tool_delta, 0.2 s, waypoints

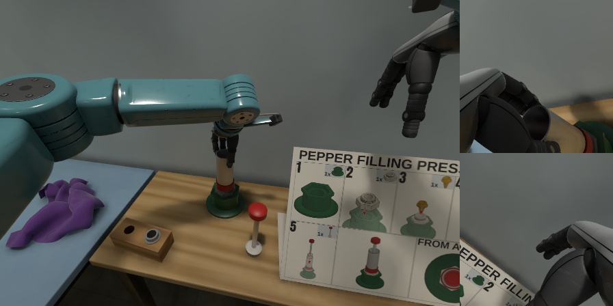R 258 127 304, 0 100 0, 22 0 97, 96, tips 15 -12 123, 21 106 124, 4 106 125. L -13 318 453, -1 100 0, 39 1 -92, 40, tips 16 -20 124, 21 -75 125, 4 -74 125. Base. Camera 498, 0 56 83, 100 0 0

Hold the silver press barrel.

R500500500 L500500501499501555485t501474493i499517496m501510497
